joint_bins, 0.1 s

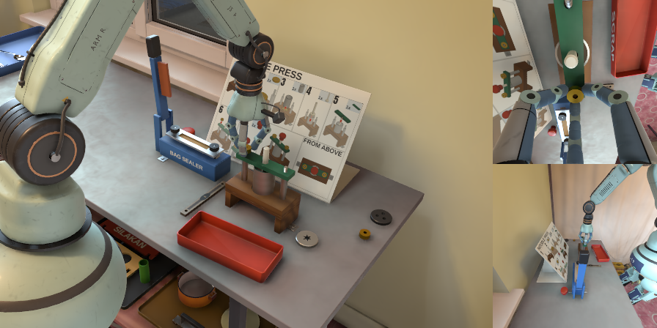R joints 11 25 110 3 38 -160, 438 -92 913, 0 0 -100, -83 56 0, 24, tips 0 -20 147, 18 11 147, -16 9 147. Torso joints 273. Base. Camera -400 -683 1586, 67 47 -58, 60 -80 5

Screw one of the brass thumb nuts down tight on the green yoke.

128 128 128 128 128 130 10 128 133 125 122 125 124 134 124 124 128 128 128 128
